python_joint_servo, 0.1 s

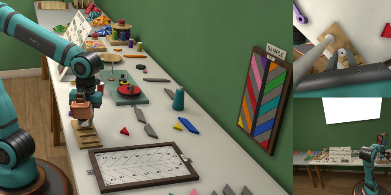R joints 59 -23 131 0 73 73, 237 -292 40, 0 0 -100, 74 -67 -1, 28. Base. Camera -342 -1340 690, 58 71 -41, 79 -60 8
arm.servo_j([1.028, -0.410, 2.282, -0.001, 1.275, 1.274])
arm.gripper.move(0.028)
base.move(0.000, 0.000, 0.000)

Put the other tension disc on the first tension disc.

arm.servo_j([1.022, -0.361, 2.178, -0.001, 1.329, 1.280])
arm.gripper.move(0.000)
